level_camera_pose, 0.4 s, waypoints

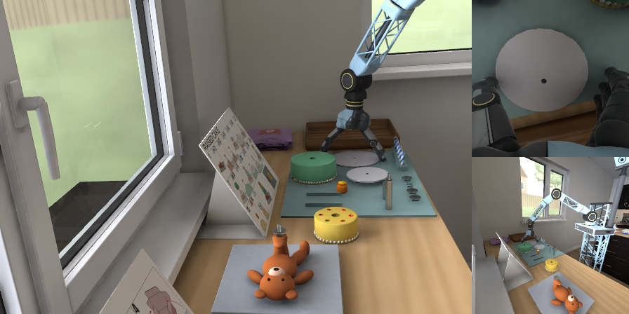R 372 593 1728, -6 100 3, -89 -7 45, 152, tips 0 -109 165, 30 105 169, 0 104 170, -30 104 169. Camera 1398, -3 31 95, 100 9 0
R593648682494600503411493545152t500500500i500500500m500500500r500500500

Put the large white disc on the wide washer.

R584649686493600503411492545152t500505503
